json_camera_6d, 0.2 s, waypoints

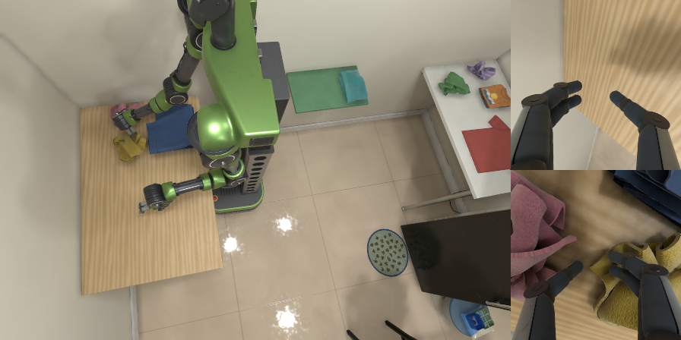R -732 -235 1574, -9 28 96, 65 75 -16, 36, tips 0 -27 146, 12 26 146, -12 26 146. L -504 182 1274, -66 37 65, 70 -1 72, 40, tips 0 29 146, 12 -28 147, -12 -28 147. Base. Camera 1524, 9 -29 -95
{"right": {"position": [-0.732, -0.235, 1.574], "rotation": [0.759, -0.602, 0.247, 0.645, 0.746, -0.163], "gripper": 0.036, "thumb": [0.000, -0.027, 0.146], "index": [0.012, 0.026, 0.146], "middle": [-0.012, 0.026, 0.146]}, "left": {"position": [-0.504, 0.182, 1.274], "rotation": [-0.267, -0.930, 0.251, 0.699, -0.008, 0.715], "gripper": 0.040, "thumb": [0.000, 0.029, 0.146], "index": [0.012, -0.028, 0.147], "middle": [-0.012, -0.028, 0.147]}, "base": [0.000, 0.000, 0.000]}

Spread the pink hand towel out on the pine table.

{"right": {"position": [-0.732, -0.232, 1.582], "rotation": [0.759, -0.602, 0.248, 0.645, 0.747, -0.162], "gripper": 0.036, "thumb": [0.000, -0.027, 0.146], "index": [0.012, 0.026, 0.146], "middle": [-0.012, 0.026, 0.146]}, "left": {"position": [-0.504, 0.182, 1.274], "rotation": [-0.267, -0.930, 0.251, 0.698, -0.007, 0.716], "gripper": 0.040, "thumb": [0.000, 0.030, 0.146], "index": [0.012, -0.028, 0.147], "middle": [-0.012, -0.028, 0.146]}, "base": [0.000, 0.000, 0.000]}
